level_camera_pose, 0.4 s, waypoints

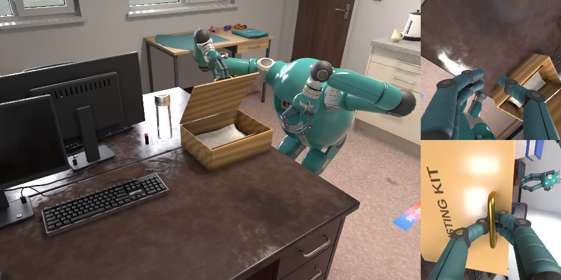R 63 486 1330, 42 67 -61, 37 -75 -55, 0, tips 0 -1 144, 12 2 146, -12 3 145. L 311 566 1041, -25 97 6, -94 -26 24, 23, tips 0 21 145, 12 -20 146, -12 -20 146. Base. Camera 810, 0 51 86, 100 -1 0
R516622582542567439537425445000t500500500i500500500m500500500 L578641510475597506406474524023t500500500i500500500m500500500 B500500500

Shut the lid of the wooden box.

R519624578539573444541432440000t500519488i500485492m500487493 L578641510475597506407474524024t500499500
